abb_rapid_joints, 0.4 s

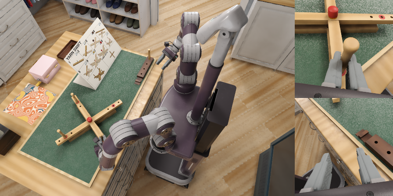R joints 69 5 48 104 -138 -70 -161, 257 -309 152, 40 71 -58, 87 -50 -1, 46. L joints 48 5 58 98 -106 -57 -158, 382 278 115, 57 -57 -59, -71 -71 0, 13. Torso joints 771. Base. Camera -36 528 1214, 22 -46 -86, -92 -39 -3
T_ROB_R: MoveAbsJ [69.0,5.2,48.1,104.4,-137.8,-69.9,-161.4], vmax, fine, tool0;
T_ROB_R: g_MoveTo 46.2;
T_ROB_L: MoveAbsJ [48.2,5.3,58.0,98.1,-106.0,-57.1,-157.7], vmax, fine, tool0;
T_ROB_L: g_MoveTo 13.4;
Set_torso [770.8];
Set_base [0.0,0.0,0.0];

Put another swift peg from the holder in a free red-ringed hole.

T_ROB_L: MoveAbsJ [48.2,5.7,58.3,97.8,-105.7,-56.9,-158.2], vmax, fine, tool0;
T_ROB_L: g_MoveTo 0.3;
